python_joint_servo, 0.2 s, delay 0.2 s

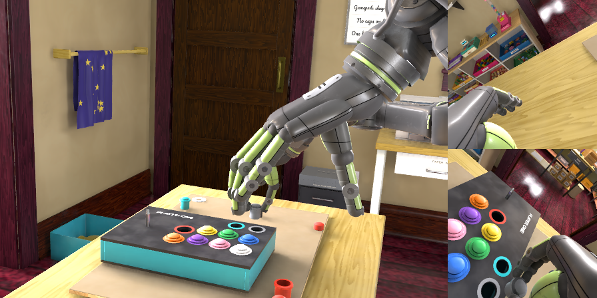R joints 83 63 -83 125 53 -82 75, 465 -250 107, 0 0 -100, 98 -20 0, 21, tips 15 27 124, 24 61 125, 7 63 125, -10 41 57, -22 41 52. L joints 101 65 -63 120 82 -98 52, 423 267 293, 0 0 -100, -100 0 0, 96, tips 15 12 123, 21 -106 124, 4 -106 125, -13 -107 122, -28 -104 102. Torso joints 366. Base. Camera 469 773 461, 6 -97 -23, -100 -8 5
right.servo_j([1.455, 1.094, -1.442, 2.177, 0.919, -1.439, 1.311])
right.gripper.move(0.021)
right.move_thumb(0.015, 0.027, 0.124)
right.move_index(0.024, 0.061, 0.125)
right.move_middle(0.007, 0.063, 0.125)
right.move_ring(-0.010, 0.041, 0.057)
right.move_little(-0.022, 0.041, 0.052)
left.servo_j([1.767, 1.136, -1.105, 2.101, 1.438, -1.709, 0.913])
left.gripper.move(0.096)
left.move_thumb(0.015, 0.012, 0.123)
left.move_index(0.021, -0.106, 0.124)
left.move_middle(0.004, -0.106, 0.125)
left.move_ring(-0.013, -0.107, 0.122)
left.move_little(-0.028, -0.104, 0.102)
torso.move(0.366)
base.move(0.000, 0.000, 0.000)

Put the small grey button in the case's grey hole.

right.servo_j([1.442, 1.034, -1.441, 2.206, 0.906, -1.475, 1.354])
right.gripper.move(0.005)
right.move_thumb(0.016, 0.040, 0.120)
right.move_index(0.023, 0.054, 0.123)
right.move_middle(0.006, 0.057, 0.123)
right.move_ring(-0.010, 0.043, 0.056)
right.move_little(-0.021, 0.041, 0.051)
